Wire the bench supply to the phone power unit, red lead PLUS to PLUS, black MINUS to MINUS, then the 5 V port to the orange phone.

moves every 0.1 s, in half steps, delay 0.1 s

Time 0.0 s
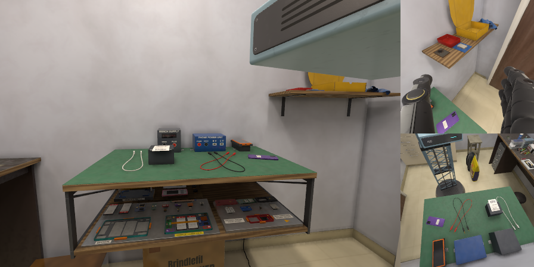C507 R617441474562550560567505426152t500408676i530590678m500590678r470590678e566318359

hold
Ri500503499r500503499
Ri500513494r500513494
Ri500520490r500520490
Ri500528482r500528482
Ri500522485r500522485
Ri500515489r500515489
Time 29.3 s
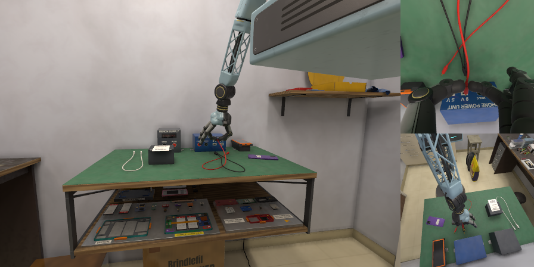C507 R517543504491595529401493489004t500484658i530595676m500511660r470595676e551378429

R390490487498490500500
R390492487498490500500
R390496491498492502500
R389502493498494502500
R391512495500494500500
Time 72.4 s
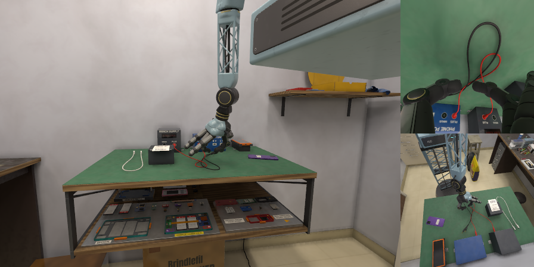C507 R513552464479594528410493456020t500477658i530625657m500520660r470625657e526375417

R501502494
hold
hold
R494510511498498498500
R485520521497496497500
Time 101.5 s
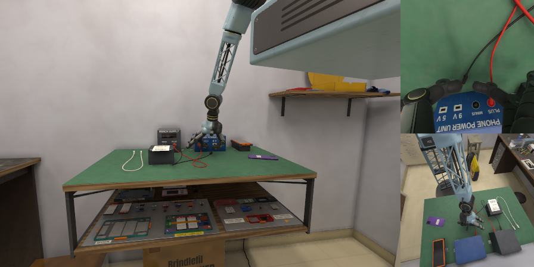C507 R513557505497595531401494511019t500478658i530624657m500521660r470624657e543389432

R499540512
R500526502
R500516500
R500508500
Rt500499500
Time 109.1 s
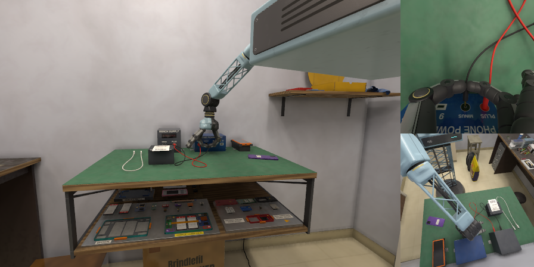C507 R509556514496600494402495483000t500486658i530618662m500508660r470617663e574420447

R499500504
hold
hold
hold
hold
R500498500502500500500
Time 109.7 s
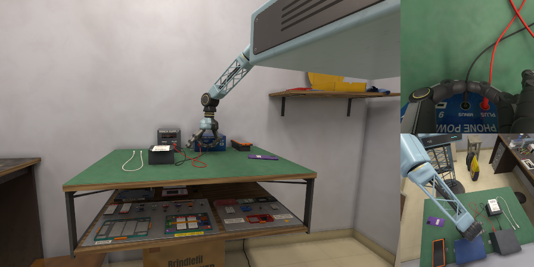C507 R509556515496600494402495483000t500486658i530618662m500508660r470617663e573420447

R500498502504500501500
R500496502506500501500
R499496504506500501500
R499494504508500502500
R499494504i500507494r500504497
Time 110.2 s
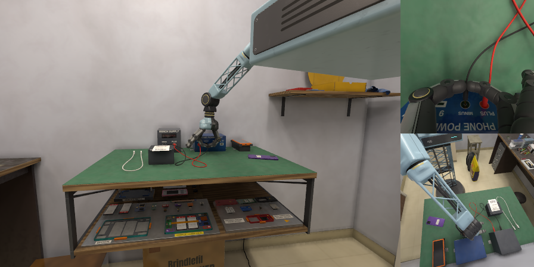C507 R509556516495600498402495483000t500486658i530618662m500508660r470617663e574418446

R499494504504500501500
Ri500507494r500504497
Rr500503498
Rr500503498
Rt500501500i500498501m500498499r500503498
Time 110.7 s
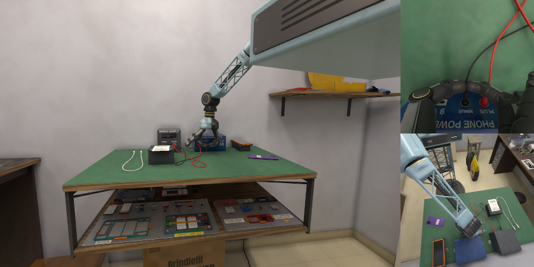C507 R509555516495600500402495483000t500485658i530626656m500508660r470622659e574416446

R499496504502500500500t500505498i500496504m500493496r500498502e504500501
R499496504504500501500t500508496i500493506m500487492r500493506e504494499
R499494504504500501500t500513493i500493506m500481487e502492498
R499494506504500501500t500514491i500491507m500478484r500492506e500494500
R499494506504500501500t500515490i500492506m500476483r500492506e500494500
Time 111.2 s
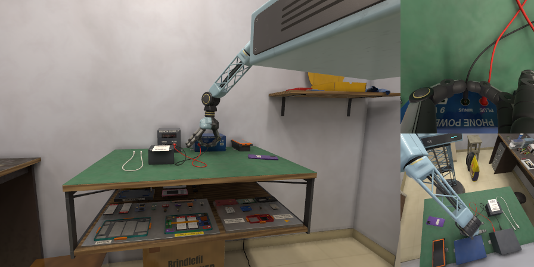C507 R509555516494600502402495483000t500486658i530616664m500508661r470618663e574415446

R499494506504500501500i500495503r500492506e500494500
R499494506i500498501r500492505
Rt500516490m500475482r500492505
hold
Ri500504497r500493504
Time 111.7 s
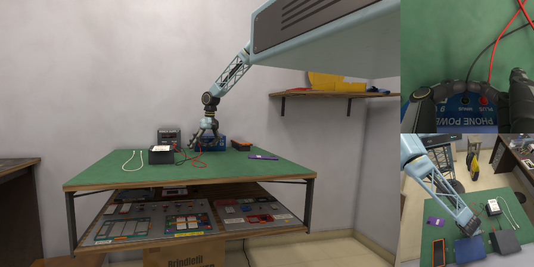C507 R509554516494600504402495482000t500486659i530603673m500508661r470605671e575415446

R499494506502500500500
R498494508506500501500
R497494512510498502500t500517489r500496502
R497496512512498501500
R499494512514498501500
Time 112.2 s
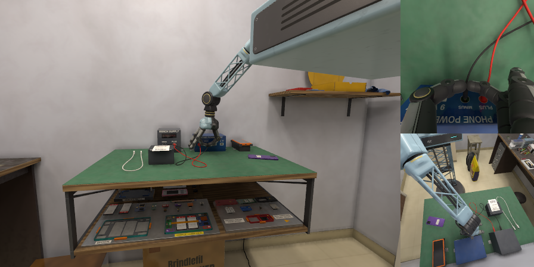C507 R509555517494599508402495482000t500486659i530602674m500508661r470599675e574413446

R497494514514498503500
R497492516512498503500
R497492516510498502500
R497492516
hold
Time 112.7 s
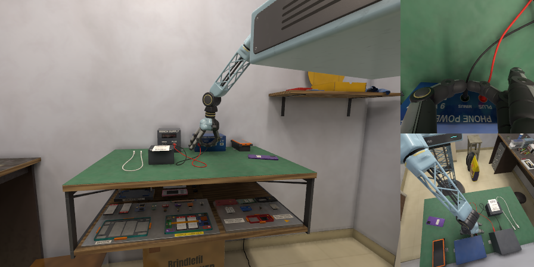C507 R509555517492599515402496480000t500486659i530602674m500508661r470598675e573409445

R499492516502500500500
hold
hold
R498492518
R497492522
R497490524
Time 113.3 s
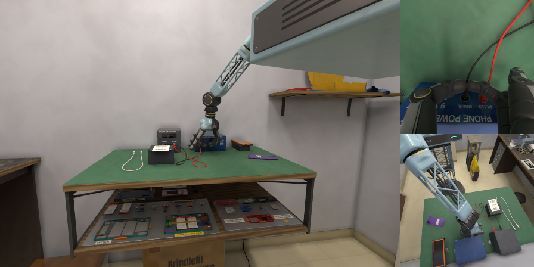C507 R509555517493599515402496480000t500486659i530602674m500508661r470598675e573409445

R497490526
R496490528
R497490526
hold
hold
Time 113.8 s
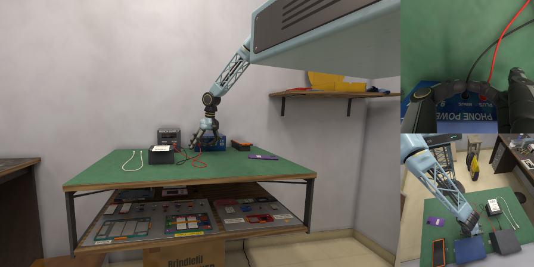C507 R508554518493599515402496481000t500486659i530602674m500508661r470598675e573410445

R499492516
R498494510
R499496504
R500498500
hold
R502498500
